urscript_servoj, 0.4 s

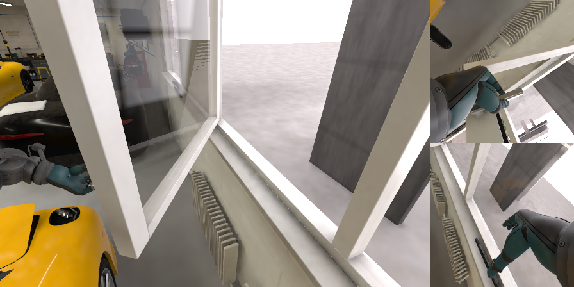R joints 56 108 -4 116 112 -96 24, 315 -427 1721, 0 0 -100, 100 0 0, 96, tips 15 -12 123, 21 106 124, 4 106 125, -13 107 122. L joints 91 107 -88 87 -34 64 -73, 468 599 1542, 77 -62 15, -14 8 99, 3, tips 16 -36 123, 16 -63 126, 7 -45 63, -10 -43 56. Torso joints 725. Base. Head 34 29. Camera 235 51 1916, 72 49 -49, 56 -83 0
servoj([0.9731, 1.8851, -0.0656, 2.0313, 1.9615, -1.6754, 0.4190]) # right
rq_move(0) # right
set_thumb([0.015, -0.012, 0.123]) # right
set_index([0.021, 0.106, 0.124]) # right
set_middle([0.004, 0.106, 0.125]) # right
set_ring([-0.013, 0.107, 0.122]) # right
servoj([1.5839, 1.8646, -1.5365, 1.5161, -0.5879, 1.1091, -1.2680]) # left
rq_move(248) # left
set_thumb([0.016, -0.036, 0.123]) # left
set_index([0.016, -0.063, 0.126]) # left
set_middle([0.007, -0.045, 0.063]) # left
set_ring([-0.010, -0.043, 0.056]) # left
set_torso([0.725])
set_base([0.000, 0.000, 0.0000])
set_head([0.5927, 0.5079])

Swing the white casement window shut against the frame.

servoj([0.9767, 1.8845, -0.0698, 2.0326, 1.9604, -1.6749, 0.4190]) # right
servoj([1.5598, 1.8861, -1.5243, 1.8131, -0.7116, 0.8284, -1.0183]) # left
rq_move(255) # left
set_thumb([0.019, -0.071, 0.103]) # left
set_index([0.025, -0.015, 0.096]) # left
set_base([0.000, 0.000, -0.0004])
